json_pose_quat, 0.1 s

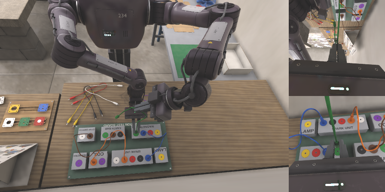R 549 82 973, 75 -1 -67, -1 -100 0, 12. L 553 79 1249, -13 -70 -71, 98 -19 0, 2. Base. Camera 769 37 1722, -49 12 -87, 9 99 9
{"right": {"position": [0.549, 0.082, 0.973], "rotation": [0.002, 0.913, -0.004, 0.409], "gripper": 0.012}, "left": {"position": [0.553, 0.079, 1.249], "rotation": [0.245, 0.713, 0.587, -0.294], "gripper": 0.002}, "base": [0.000, 0.000, 0.000]}

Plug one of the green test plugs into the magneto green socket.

{"right": {"position": [0.550, 0.082, 0.972], "rotation": [0.002, 0.913, -0.004, 0.408], "gripper": 0.001}, "left": {"position": [0.554, 0.078, 1.249], "gripper": 0.000}}
